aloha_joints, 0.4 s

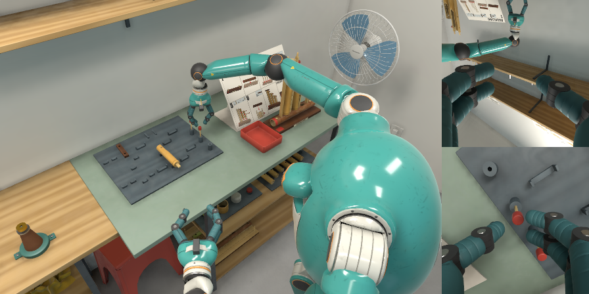R joints 97 54 -102 48 -64 74 160, 616 -358 125, 5 3 -100, 87 49 5, 22, tips 0 -20 145, 12 19 147, -12 19 147. L joints 6 47 19 125 122 -57 -138, 376 209 293, 38 -93 -1, 93 38 0, 44, tips 0 31 145, 12 -30 147, -12 -30 147. Torso joints 482. Base. Camera 138 658 961, 27 -70 -66, -94 -34 -2
[0.112, 0.827, 0.326, 2.182, 2.126, -0.998, -2.415, 0.35, 0.000, 0.031, 0.145, 0.012, -0.030, 0.147, -0.012, -0.030, 0.147, 1.697, 0.942, -1.774, 0.842, -1.117, 1.296, 2.800, 0.17, 0.000, -0.020, 0.145, 0.012, 0.019, 0.147, -0.012, 0.019, 0.147, 0.482, 0.000, 0.000, 0.000]

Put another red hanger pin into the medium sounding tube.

[0.112, 0.827, 0.326, 2.183, 2.125, -0.997, -2.415, 0.35, 0.000, 0.031, 0.145, 0.012, -0.030, 0.147, -0.012, -0.030, 0.147, 1.653, 0.922, -1.773, 0.824, -1.120, 1.257, 2.791, 0.18, 0.000, -0.020, 0.146, 0.012, 0.019, 0.147, -0.012, 0.019, 0.147, 0.482, 0.000, 0.000, 0.000]
